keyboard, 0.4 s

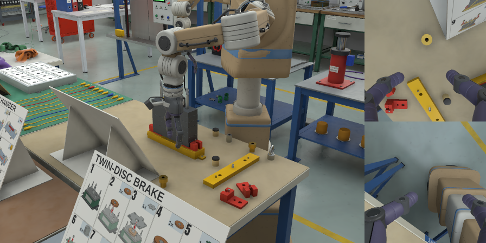R -1 564 1921, 0 100 0, 100 0 -6, 64, tips 0 -19 146, 0 62 147. L -31 538 1088, 0 100 1, -34 -1 94, 60, tips 0 38 146, 0 -38 146. Base. Camera 1510, 0 40 91, 100 1 0

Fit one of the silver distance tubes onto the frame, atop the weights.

L> d29 f28 s92 q25
